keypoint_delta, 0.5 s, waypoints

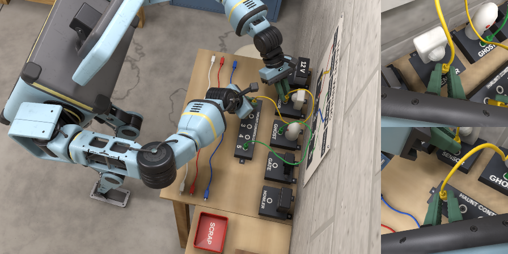R 186 1355 738, 56 76 34, 53 0 -85, 12. L 300 1355 766, 34 76 -55, -85 0 -53, 12. Base. Camera 1412, -1 90 43, 100 2 0

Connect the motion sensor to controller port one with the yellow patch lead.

R501518500504501490492501510 L501519500508501506488501494 B500500500
